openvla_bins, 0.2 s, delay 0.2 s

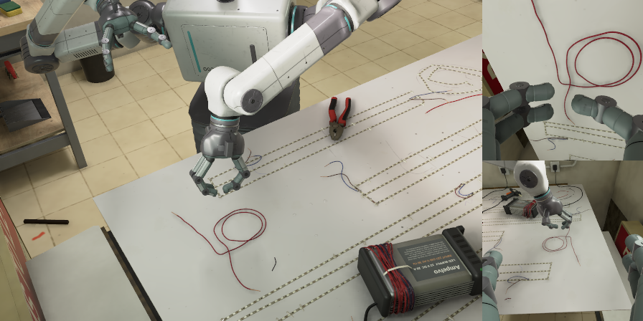R -242 -252 1206, 51 76 -40, -85 37 -36, 126, tips 0 -75 146, 12 74 147, -12 74 147. L -48 71 1118, -9 92 37, 92 -6 38, 16, tips 0 17 130, 12 -16 131, -12 -16 131. Camera 875, -7 -77 -63

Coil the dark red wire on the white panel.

128 128 128 128 128 128 255 128 128 128 128 128 128 128 128 128 115 148 142 146 120 112 32 128 128 128 128 128 128 128 128 128
